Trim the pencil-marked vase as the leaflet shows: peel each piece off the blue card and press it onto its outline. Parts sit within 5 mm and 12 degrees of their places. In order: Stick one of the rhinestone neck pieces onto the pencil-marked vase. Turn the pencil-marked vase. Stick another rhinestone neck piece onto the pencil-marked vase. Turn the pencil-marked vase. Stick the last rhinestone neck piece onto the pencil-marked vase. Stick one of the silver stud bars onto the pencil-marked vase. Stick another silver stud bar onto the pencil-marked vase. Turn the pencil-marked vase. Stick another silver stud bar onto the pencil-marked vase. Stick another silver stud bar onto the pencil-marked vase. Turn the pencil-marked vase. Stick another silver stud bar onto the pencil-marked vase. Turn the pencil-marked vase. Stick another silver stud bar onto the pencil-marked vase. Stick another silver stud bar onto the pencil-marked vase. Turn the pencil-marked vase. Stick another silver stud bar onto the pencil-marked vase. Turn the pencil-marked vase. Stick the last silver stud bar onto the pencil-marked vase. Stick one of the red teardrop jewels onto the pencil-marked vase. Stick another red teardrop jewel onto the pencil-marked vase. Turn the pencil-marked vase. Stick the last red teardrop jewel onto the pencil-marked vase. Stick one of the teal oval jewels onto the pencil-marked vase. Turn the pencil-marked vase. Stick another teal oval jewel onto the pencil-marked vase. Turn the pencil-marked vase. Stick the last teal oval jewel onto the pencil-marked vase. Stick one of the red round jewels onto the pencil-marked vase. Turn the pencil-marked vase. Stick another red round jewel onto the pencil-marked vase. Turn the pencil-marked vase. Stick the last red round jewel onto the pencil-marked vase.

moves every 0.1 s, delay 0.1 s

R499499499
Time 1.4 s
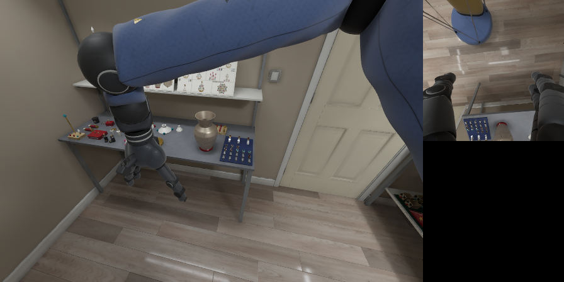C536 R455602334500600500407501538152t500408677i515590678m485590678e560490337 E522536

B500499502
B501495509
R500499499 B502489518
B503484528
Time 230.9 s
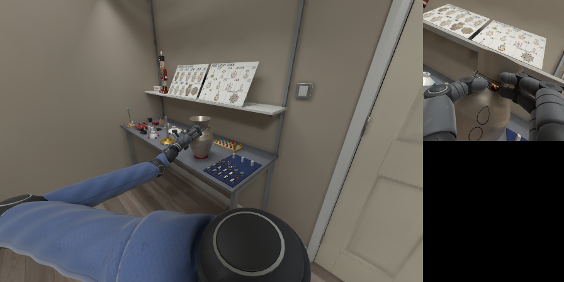C523 R473579495546472585576463447021t500477658i515521660m485522660e379584328 E428522

R501496502501501500500
R499496503501502499500
R499497502501502499500
R501497500500499500500t500500501
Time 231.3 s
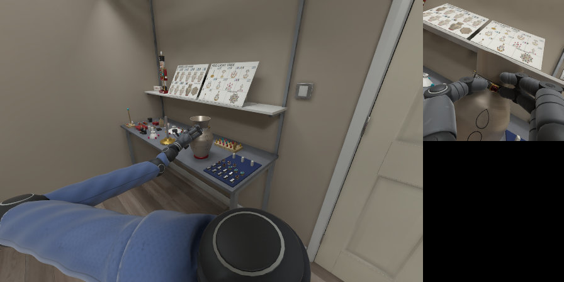C523 R473578496547471584575463445021t500477658i515521660m485522660e379584329 E428522

R504497498499496501500m500499500e500498502
R502497499500499500500e501498504
R499498501501503500500e502501505
R500498500500501500500e502502504
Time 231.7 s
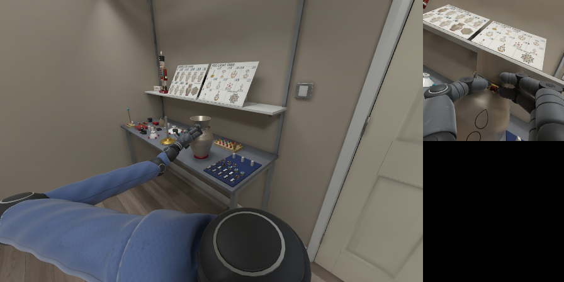C523 R473577496545472585576463447021t500477658i515521660m485521660e379583329 E428522

R503498498499496501500
R503497497499497500500t500500501
R500498498501501500500
hold
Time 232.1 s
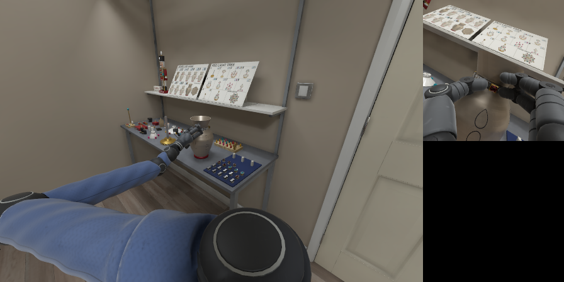C523 R473577496544473585577463448020t500478659i515521660m485521660e379583329 E428522

R499500498
R500500496
R500501496t500499500
R500500497
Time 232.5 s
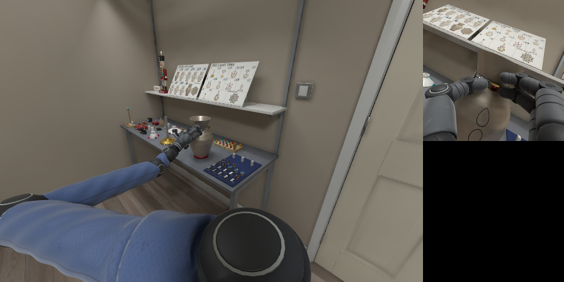C523 R473578495546472584576463447020t500478659i515521660m485521660e379584328 E428522

hold
hold
hold
R502498499
R503497499
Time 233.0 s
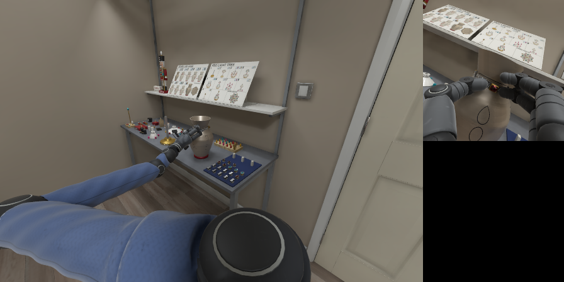C523 R473578495546472584576463446021t500477659i515521660m485521660e379584328 E428522

R502496501499500500500
R501496502
R499496503501502500500
R499497502
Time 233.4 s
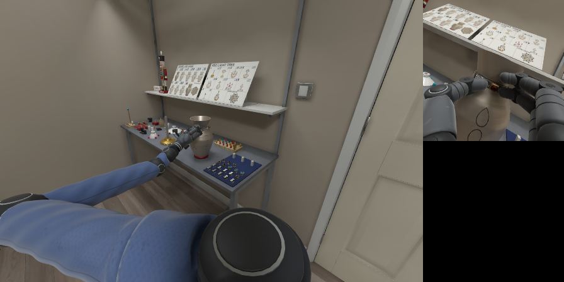C523 R473578496546472585576463447021t500477659i515521660m485521660e379584328 E428522

R501497500500499500500
R504497498498496500500
R502497499500499500500
R499498500502503500500e502501505
